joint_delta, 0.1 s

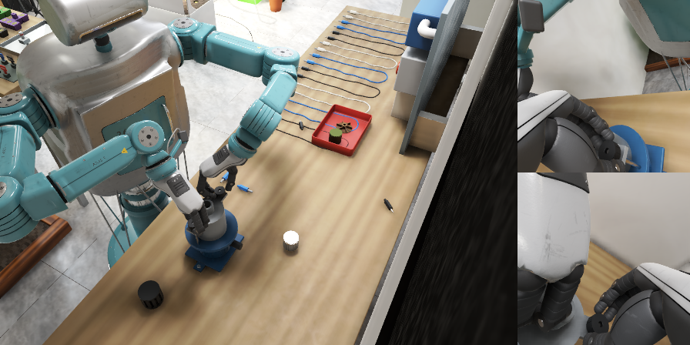R joints 106 32 -87 119 59 -93 89, 507 -90 173, 0 0 -100, 100 -7 0, 26, tips 15 26 124, 21 67 125, 4 67 125. L joints 98 22 -77 84 116 -79 -54, 476 14 173, 0 0 -100, 44 90 0, 25, tips 16 -27 124, 22 -66 125, 4 -67 125. Torso joints 231. Camera 1016 -354 920, -50 46 -73, 70 71 -3

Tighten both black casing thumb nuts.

R499507502503500513480503t500498500i500500500m500502500 L500507499512494513522504t501503500i500498500m500498500
